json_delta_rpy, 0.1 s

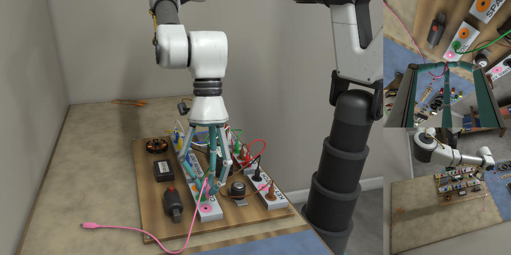R 488 -21 77, 13 25 -96, -94 33 -4, 7, tips 0 -12 199, 8 3 199, -8 3 198. Base. Camera 785 384 474, -48 -76 -44, -85 53 0

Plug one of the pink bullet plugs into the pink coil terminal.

{"arm": {"grip": 0.02}}
